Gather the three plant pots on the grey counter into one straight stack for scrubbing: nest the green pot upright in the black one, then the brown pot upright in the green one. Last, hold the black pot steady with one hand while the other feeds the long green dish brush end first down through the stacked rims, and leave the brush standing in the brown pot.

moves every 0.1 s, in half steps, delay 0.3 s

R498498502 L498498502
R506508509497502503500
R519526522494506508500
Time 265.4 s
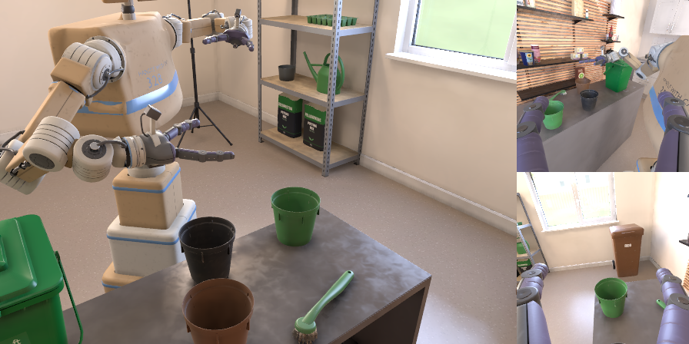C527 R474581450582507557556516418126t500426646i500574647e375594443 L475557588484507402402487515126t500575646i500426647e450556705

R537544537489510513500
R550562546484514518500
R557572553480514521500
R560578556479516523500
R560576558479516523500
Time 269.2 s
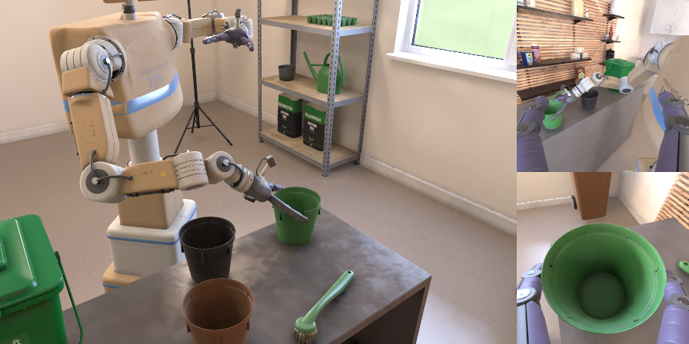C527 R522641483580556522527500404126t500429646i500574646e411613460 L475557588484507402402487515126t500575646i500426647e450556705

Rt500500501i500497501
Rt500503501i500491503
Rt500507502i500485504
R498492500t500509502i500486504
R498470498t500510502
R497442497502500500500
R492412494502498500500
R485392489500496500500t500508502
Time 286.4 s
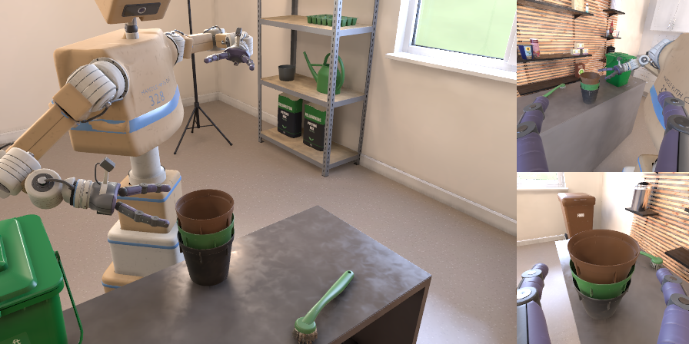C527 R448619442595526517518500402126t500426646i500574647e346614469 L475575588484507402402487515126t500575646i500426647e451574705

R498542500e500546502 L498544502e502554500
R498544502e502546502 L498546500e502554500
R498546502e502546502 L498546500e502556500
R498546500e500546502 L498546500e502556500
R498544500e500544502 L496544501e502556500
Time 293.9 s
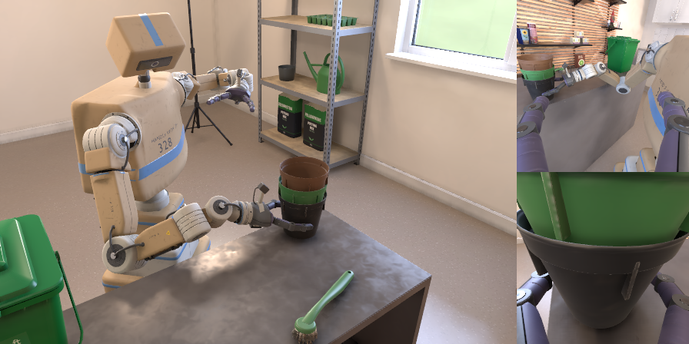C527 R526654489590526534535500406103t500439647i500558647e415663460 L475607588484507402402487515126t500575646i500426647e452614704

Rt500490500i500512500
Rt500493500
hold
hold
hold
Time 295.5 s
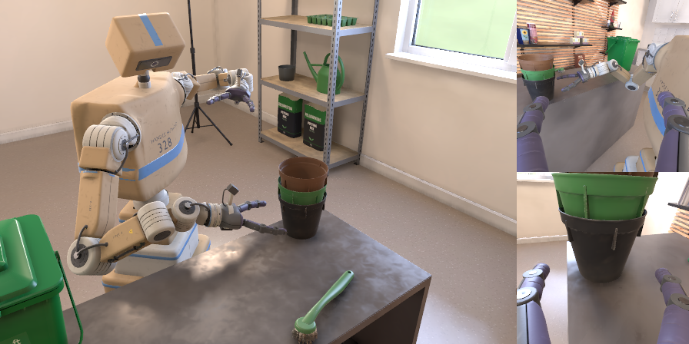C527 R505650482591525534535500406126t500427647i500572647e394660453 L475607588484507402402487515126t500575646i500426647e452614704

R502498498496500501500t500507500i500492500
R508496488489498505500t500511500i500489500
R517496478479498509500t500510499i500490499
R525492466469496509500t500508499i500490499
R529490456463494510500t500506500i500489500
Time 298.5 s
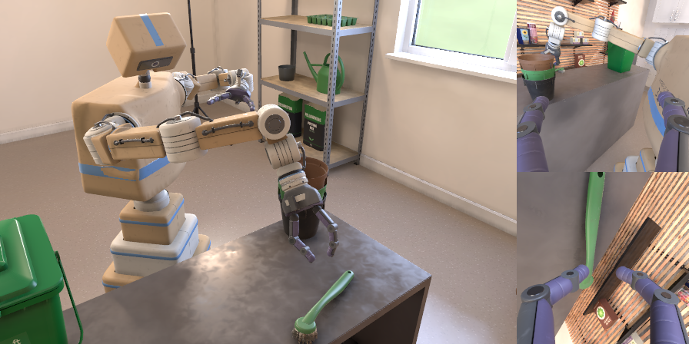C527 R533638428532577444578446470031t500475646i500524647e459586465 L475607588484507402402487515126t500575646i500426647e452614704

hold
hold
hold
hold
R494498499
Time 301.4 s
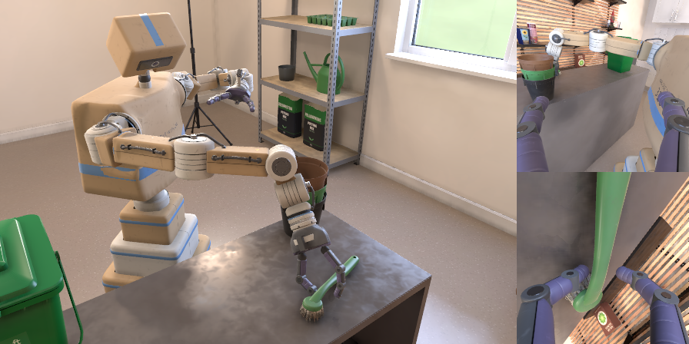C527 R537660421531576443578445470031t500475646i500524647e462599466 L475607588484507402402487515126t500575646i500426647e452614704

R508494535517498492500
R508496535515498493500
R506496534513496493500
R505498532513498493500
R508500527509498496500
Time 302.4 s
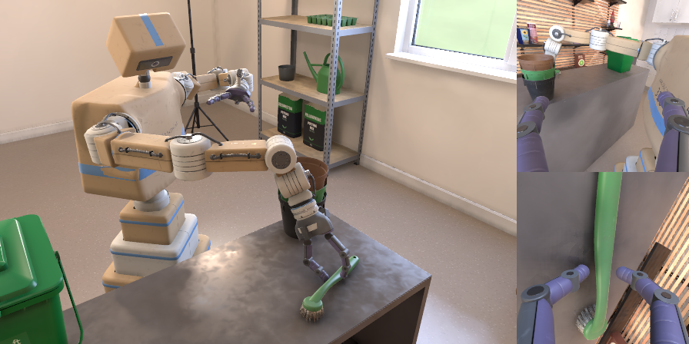C527 R543660437540583461574446460031t500475646i500524647e461598465 L475607588484507402402487515126t500575646i500426647e452614704

Rt500505500i500495500
hold
Rt500505500i500495500
Rt500505500i500495500
Rt500505500i500495500
Rt500505500i500495500
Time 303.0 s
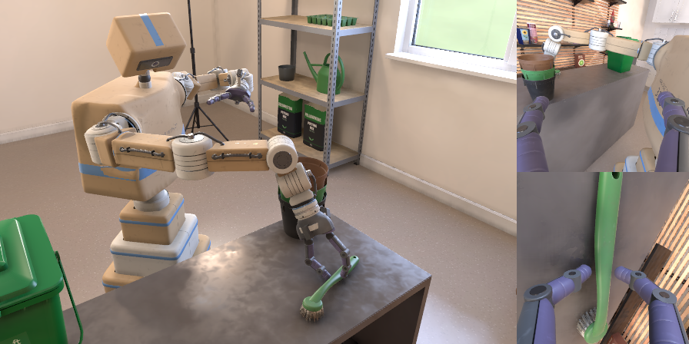C527 R543660437540583462574446460023t500480646i500520647e461598465 L475607588484507402402487515126t500575646i500426647e452614704

Rt500501499i500498499
Rt500509496i500485494
Rt500517492i500473487
Rt500522489i500468482
R494494501t500516493i500476488 L498498498
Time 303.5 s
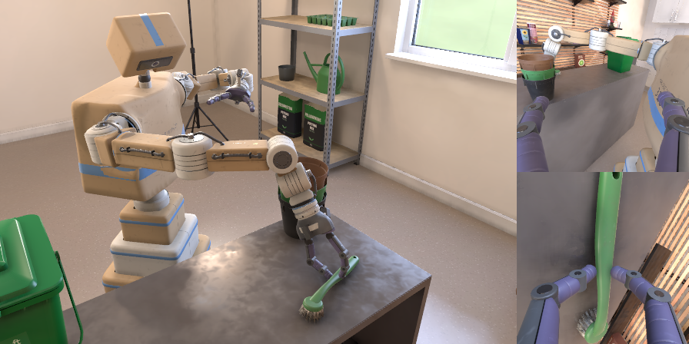C527 R543660437540583462574446460016t500484646i500516647e461598465 L475607588484507402402487515126t500575646i500426647e452614704

R491474504502500500500 L503498487500496500500
R490448509505498497500 L510500473502492500500
R491434514515498493500t500508497i500486494 L517502459503490497500
R494428520526496488500t500509496i500485493 L523504448503486497500
R499436521533496484500t500497503i500503504 L527506440503484497500
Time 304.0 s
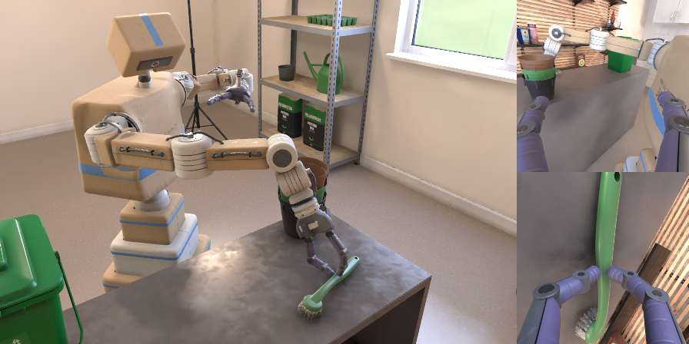C527 R542656437541583462573446459000t500494642i500505642e460595464 L476608587486507401402487513126t500575646i500426647e455616703

R501444520535496482500t500498503i500502503 L528510434506482499500
R502456518531496485500t500500502i500500502 L525512441506482499500
R500474510519496492500t500503501i500497501 L513506466
R497488505t500502499i500497499
Rt500511495i500483492 L498498502
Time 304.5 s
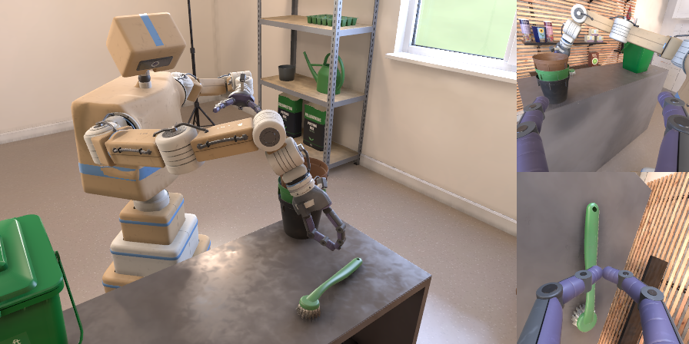C527 R543642442550584482569448450000t500491645i500507646e455590458 L483610574496510401401488502126t500575646i500426647e466620694

Rt500514493i500479489
Rt500507497i500490495
R493502497502502500500t500504498i500494497
R490512490504502499500t500495499i500504499
R486520485506504501500t500485500i500515500
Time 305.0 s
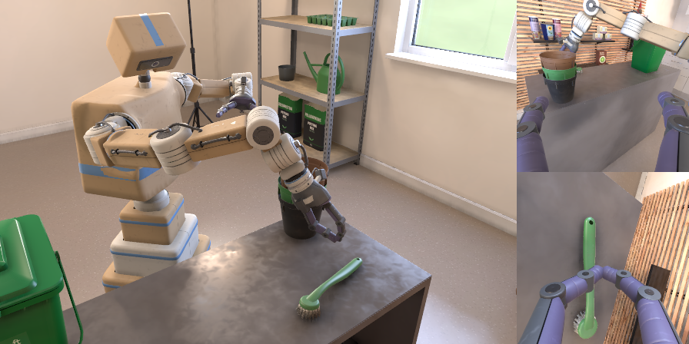C527 R543639444554584489568450447000t500494645i500505646e454589457 L485611570501512401401489497126t500575646i500426647e470621690

R485524481506506501500t500482501i500519501
R485524481506506501500t500487501
R485522481506504501500t500495500i500508501
R483522481506504501500
R486522483506506499500
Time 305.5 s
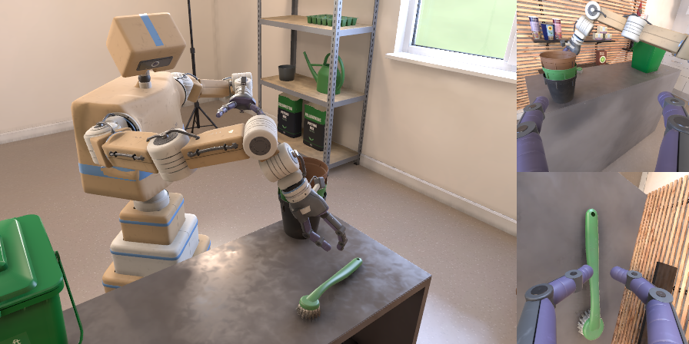C527 R541644439553584491566453442029t500476646i500522647e452593453 L485611570501512401401489497126t500575646i500426647e470621690

R486522483506506499500t500501500i500499500
R488524484506504501500
R493524487506504501500
R498526490
R503526493502502500500
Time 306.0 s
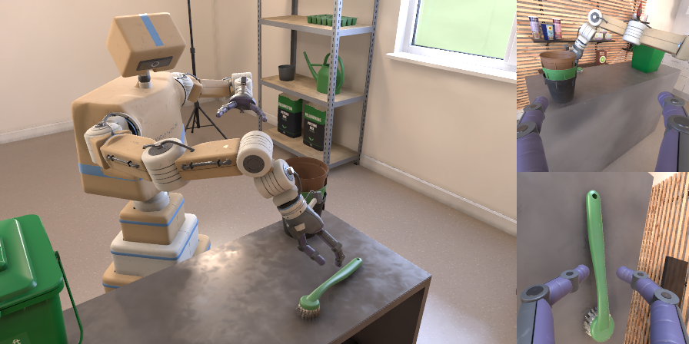C527 R538651434552585494564456437031t500476646i500524647e450596450 L485611570501512401401489497126t500575646i500426647e470621690

R505524497
R508522498
R508520500
R507512503
hold
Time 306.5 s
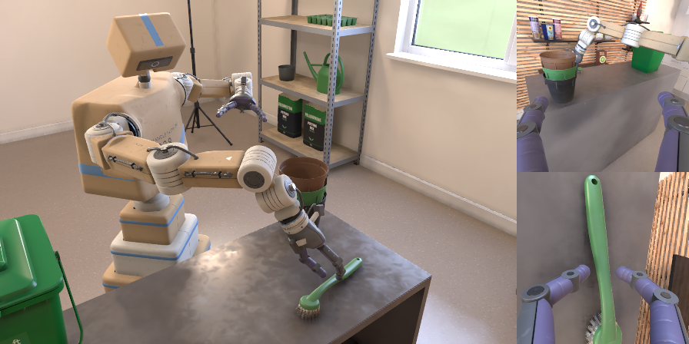C527 R540658432552585495563458435030t500476646i500523647e453599453 L485611570501512401401489497126t500575646i500426647e470621690

R497500503
hold
hold
L498498500
R495496503
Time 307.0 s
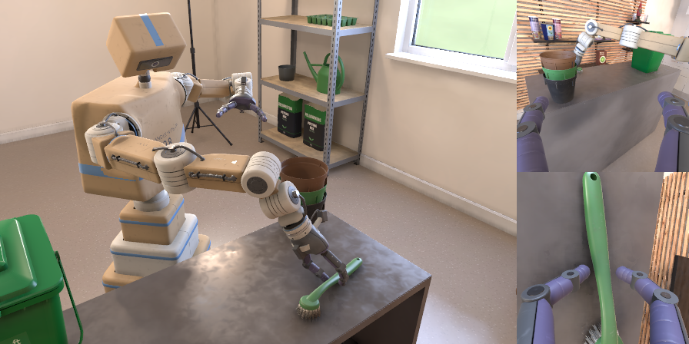C527 R541660432552585495563458435030t500476646i500523647e454600455 L485611570501512401401489497126t500575646i500426647e470621690

R493496506
hold
R495496503
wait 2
Rt500504500i500495500
hold
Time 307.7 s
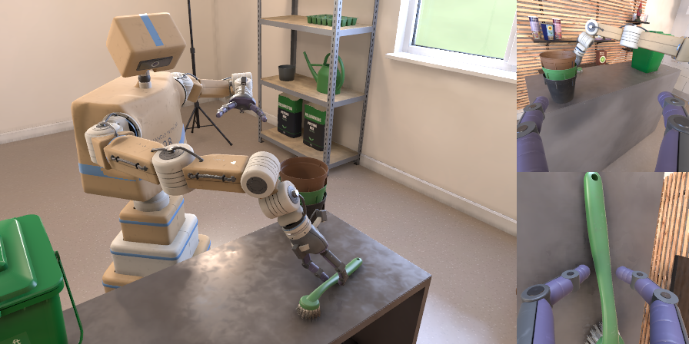C527 R541660432552585495563458435030t500476646i500523647e454600454 L485611569501512401401489497126t500575646i500426647e470621690

Rt500504500i500494500
Rt500504501i500494500
Rt500504501i500494500
Rt500505500i500494500
Rt500503498i500496498
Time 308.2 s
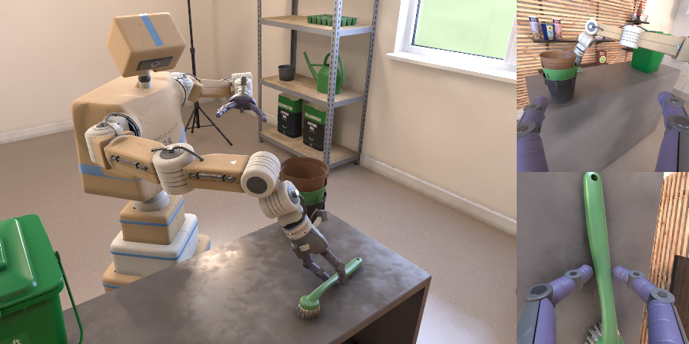C527 R541660432552585495563458435020t500481646i500518647e454600454 L485611569501512401401489497126t500575646i500426647e470621690

Rt500505497i500491496
R493498504t500507497i500487494
R482496502500492500500i500488495
R467496499500484500500t500508498
R456496498500478500500i500489496
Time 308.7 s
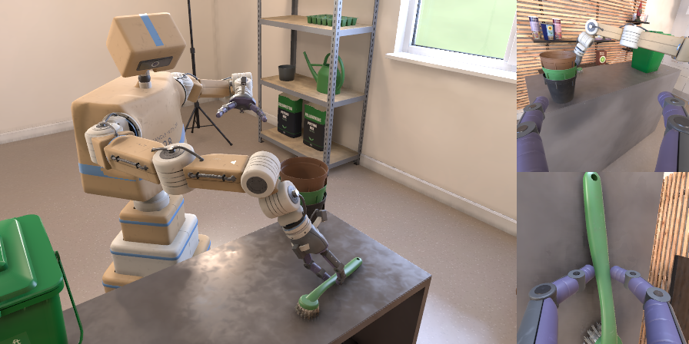C527 R541660432552585495563458435015t500483646i500515647e454600454 L485611569501512401401489497126t500575646i500426647e470621690

R452496497500474500500
R452494499502472500500
R452496499502474500500
R452496499500474500500
R452496499500474500500
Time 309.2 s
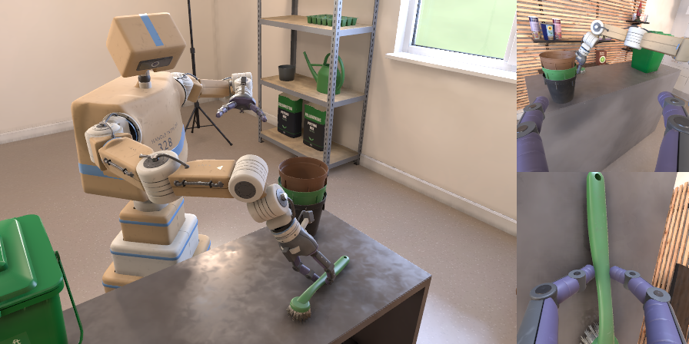C527 R533659432552585503573457446014t500484646i500515646e444602444 L485611569501512401401489497126t500575646i500426647e470621690

R452496499500472500500
R454498498500474500500
R452498499500474500500
R454500498500474500500e483490489
R457498500500476502500e488484494
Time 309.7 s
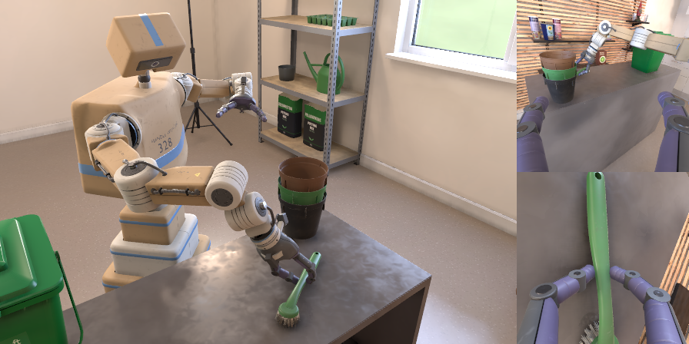C527 R521659431550585515583457465014t500484646i500515646e436602438 L485611569501512401401489497126t500575646i500426647e470621690

R465498500500480502500e496484499
R478498501500488500500e496492499
R490496502
hold
hold
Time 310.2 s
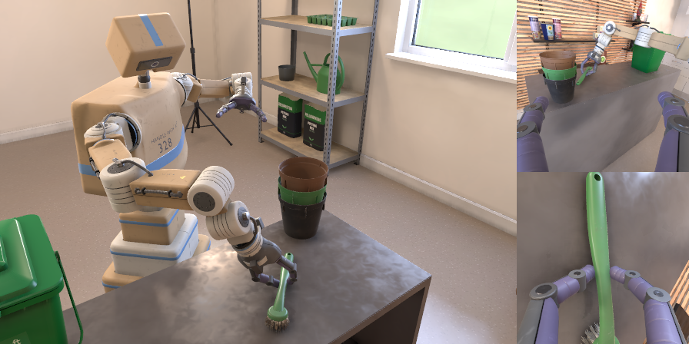C527 R512660430546585525589458482014t500484646i500515646e431600436 L485611569501512401401489497126t500575646i500426647e470621690

hold
hold
R498496502
hold
hold
R499496506495500505500t500505498i500492497
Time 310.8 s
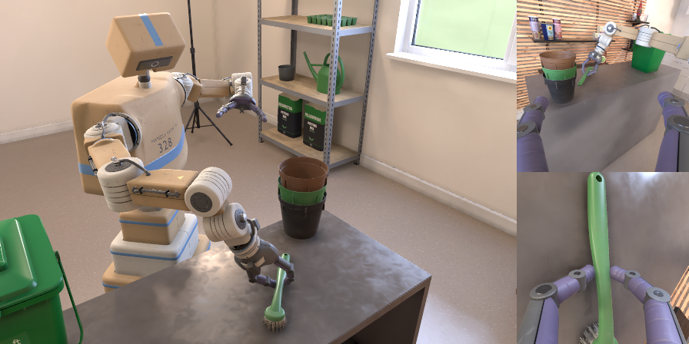C527 R511660430546585526589457482014t500484646i500515646e431600436 L485611569501512401401489497126t500575646i500426647e470621690

R500496508488502509500t500502499i500497499
R500496510479504515500t500499500i500501500e521480512
R500496510473506516500t500497500i500503500e520472514
R501496512471506519500t500495500i500505500e532472522
R501496514470506519500t500490500i500511500e537468528
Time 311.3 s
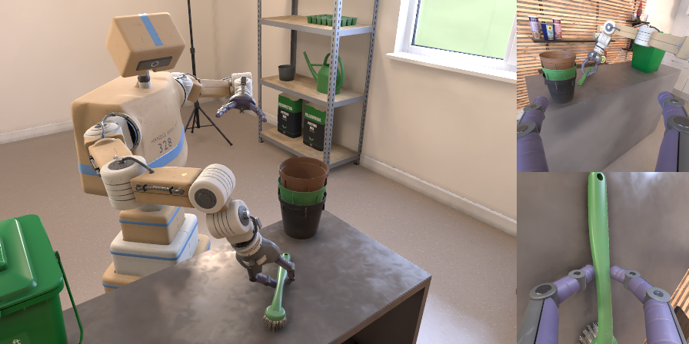C527 R512660430543588520590460484015t500483646i500515647e433598437 L485611569501512401401489497126t500575646i500426647e470621690

R501496514470506519500t500493500i500509500e545468535
R499496513470506519500i500505500e551468542
R499496513470506521500e554472549
R500498510468506522500e561474560
R500498510470506519500e559480562
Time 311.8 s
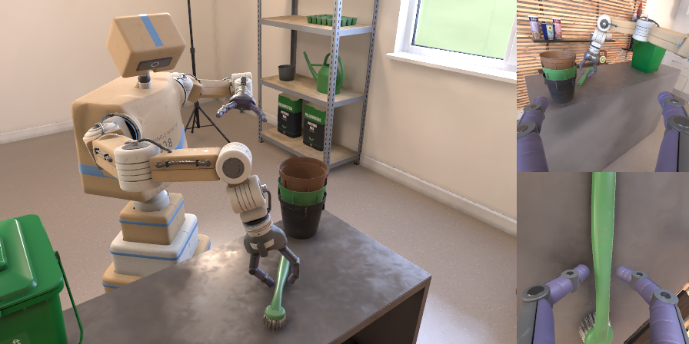C527 R512660432528596495595472488035t500474646i500525647e441590444 L485611569501512401401489497126t500575646i500426647e470621690

R501498512470506519500e559488569
R499498513470506519500e560494575
R500498510471506519500e559502581
R500498508477506516500e549508573
R497500507482504510500e535512554
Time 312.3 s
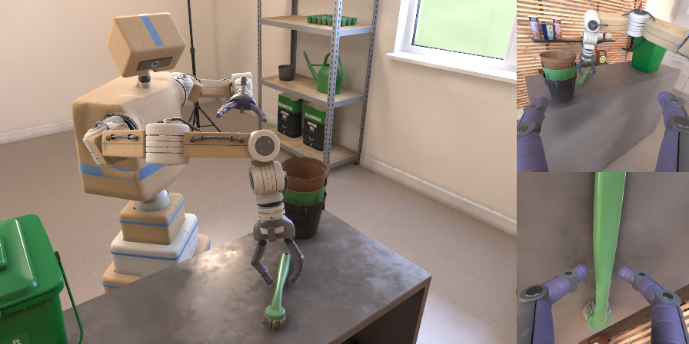C527 R512660434510594468598486489035t500474646i500526647e454585459 L485611569501512401401488497126t500575646i500426647e470621690

hold
hold
hold
hold
hold
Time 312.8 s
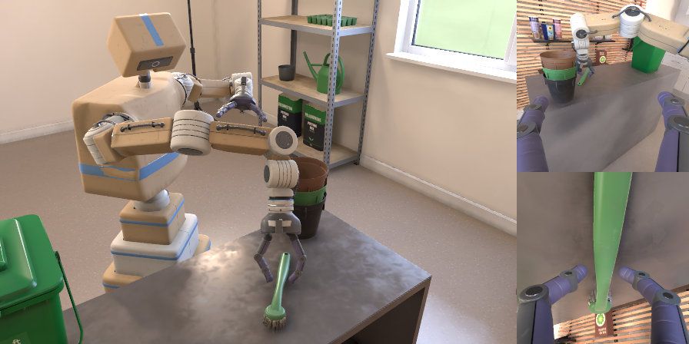C527 R512660435500588453599493487035t500474646i500526647e461585469 L485611570501512401401488497126t500575646i500426647e470621690

hold
hold
R496498499
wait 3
Rt500505500i500495500
hold
Rt500505500i500495500
Rt500505500i500495500
Rt500505500i500495500
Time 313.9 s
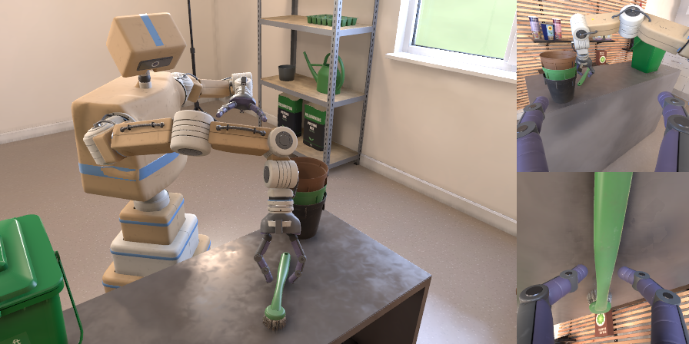C527 R512660434500588453599493487031t500476646i500524647e461585469 L485611570501512401401489497126t500575646i500426647e470621690

Rt500505500i500495500
Rt500505500i500495500
Rt500502499i500496499
Rt500506497i500490496
Rt500511495i500483492
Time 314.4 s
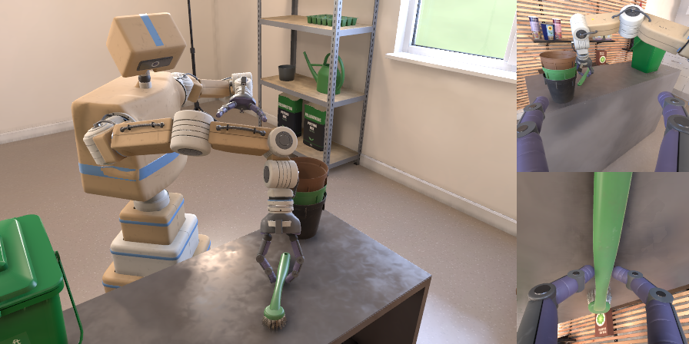C527 R512660434500588453599493487018t500483646i500518647e461585469 L485611570501512401401489497126t500575646i500426647e470621690

R496484501t500512495i500482492
R497458503t500512495
R499436506507498494500
R503430512515496486500
R505434513522492479500e455446465 L499498494
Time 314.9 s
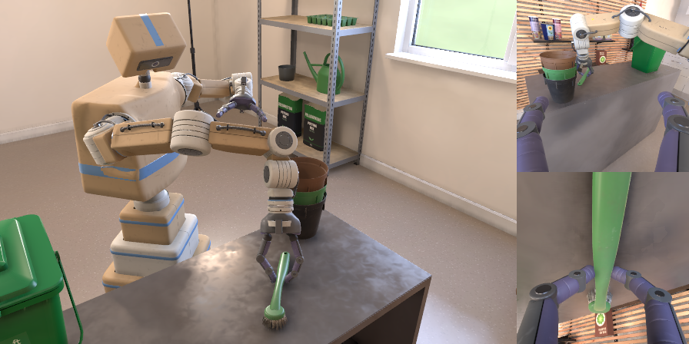C527 R512658434500588453599493487015t500484646i500516646e460584470 L485611569501512401401488497126t500575646i500426647e470621690

R507444515525490474500e447450457 L503498485502496500500
R509452514527490473500 L509500475502494500500
R511454514529490473500 L513500466502490500500
R511456514529490473500 L517502457503488497500
R509456514529490473500 L519504450503486497500
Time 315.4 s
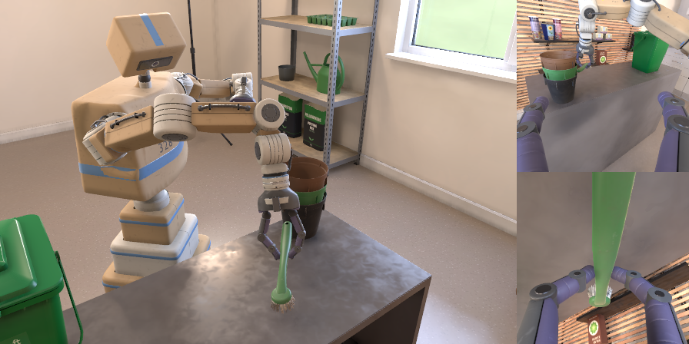C527 R514644437514593466598482490015t500484646i500516646e451573463 L485611568502512401401489496126t500575646i500426647e471621689

R508450517529492473500 L523508448503486497500
R508446519529492475500 L523510448504484499500
R508440525532492476500 L521514448504484499500
R506434527534494480500 L521518448503484497500
R505430530535496484500 L520520452503484497500e524486453
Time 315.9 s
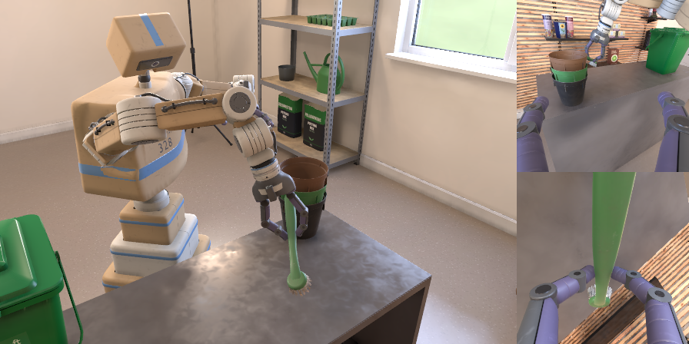C527 R518632442540591494591460490015t500484646i500516646e436572448 L491613556513515402402490485126t500575646i500426647e482623674

R502424534538498487500 L520522452504484499500e526452463
R500418537539500489500 L522522452503484497500e526440461
R499416539539500491500 L522524454503484497500e520452454
R497416542539500493500 L520524454503486497500e516464445
R498414544540500495500e507476523 L520522452504486499500e515476441
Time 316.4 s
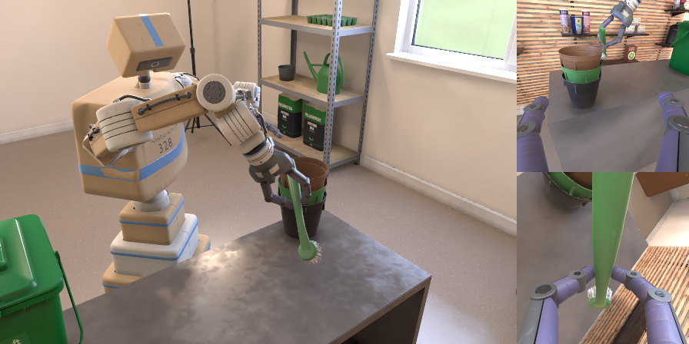C527 R520614450553581524585451479015t500484646i500516646e431570446 L498619542527518405404492471126t500575646i500426647e489617662

R497416542540500495500 L520526452504484499500e514482437
R497418542538500495500 L518526455503484497500e511484438
R497426542538502495500 L519528457503486497500e504492437
R498434546540504495500 L519532457503486497500e502496438
R500448545540506497500 L517536457503484497500e499502434
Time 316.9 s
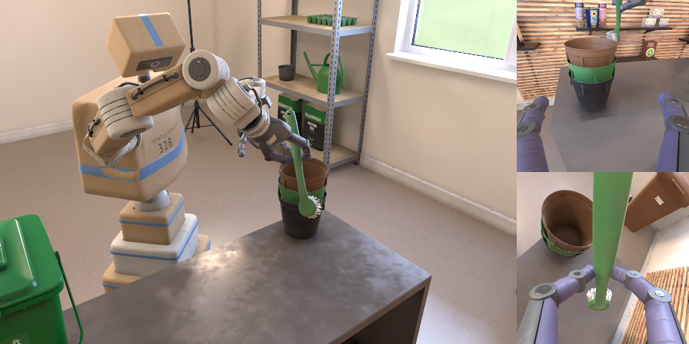C527 R521593461557566550582458462015t500484646i500516646e432565451 L504626529540521411409495459126t500575646i500426647e493610647

R502464545539506499500 L515534460504484499500e495504433
R502474547540508503500 L516532462504486499500e494496438
R502486545540510503500 L513528468502488500500e493486444
R504496544538512504500 L511524475502490498500e494484454
R504502544536512504500 L508518482502492498500e491494459
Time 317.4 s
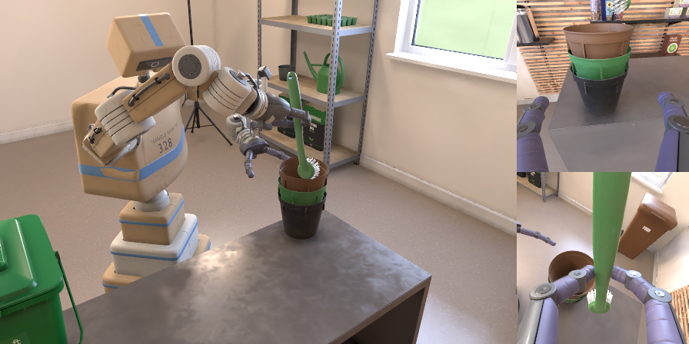C527 R521579472560545566580473446015t500484646i500516646e432572445 L510635518551523417415498447126t500575646i500426647e492609631

R503504540534512505500e498572474 L504510489502494500500e497496476
R501504533528508504500
R501504522517506502500
R499496513508502500500
hold
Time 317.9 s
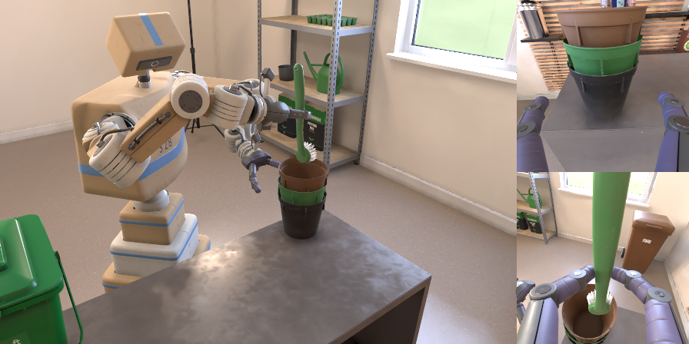C527 R523579482566527571574496433015t500484646i500516646e430591437 L513641512557524421419500441126t500575646i500426647e491607623

hold
R497498503
hold
hold
L497494505
